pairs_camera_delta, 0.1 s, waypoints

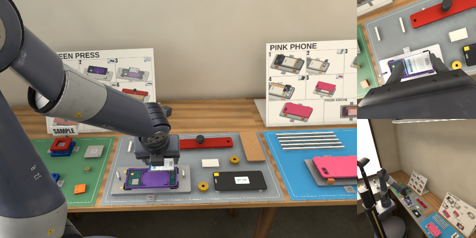R -49 118 715, 4 49 87, 100 -4 -3, 71. Base. Camera 596, -4 -80 -60

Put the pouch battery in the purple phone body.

position x=-24 y=+27 z=+8 rotation rx=+0.1 ry=-0.1 rz=+0.7 grip=-6 | base forward=+1 left=+0 turn_left=+0.0
